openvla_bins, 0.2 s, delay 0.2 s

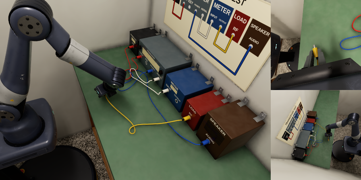R -160 12 924, -38 27 88, 77 -43 47, 16. Base. Camera 730, 4 -70 -72

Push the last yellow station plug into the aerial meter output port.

156 128 117 126 161 162 0 128 128 128
